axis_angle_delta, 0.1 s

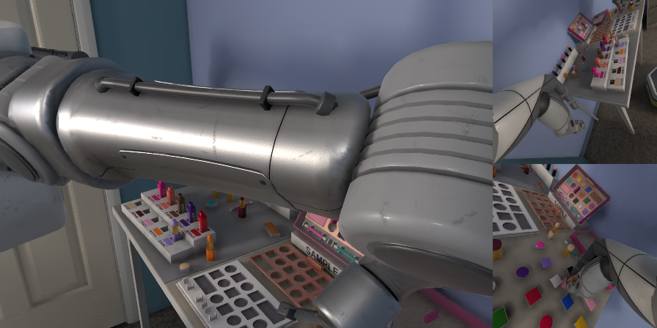R 386 -434 51, 0 0 -100, 96 27 0, 4, tips 16 35 134, 17 64 136, 7 47 80, -11 43 71. L 524 500 162, 0 0 -100, -56 83 0, 14, tips 15 -29 135, 17 -73 135, 7 -47 80, -11 -43 71. Camera -79 -683 614, 64 66 -39, 71 -71 -3

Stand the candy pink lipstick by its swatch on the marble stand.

right position: 0.0 0.0 0.0; gripper: 0.0; thumb: 0.1 0.2 0.0; index: 0.1 -0.4 0.0; middle: 0.0 0.0 0.0; ring: 0.0 0.0 0.0
left position: 0.0 0.0 0.0; thumb: 0.0 0.0 0.0; index: -0.1 0.0 -0.1; middle: 0.0 0.0 0.0; ring: 0.0 0.0 0.0
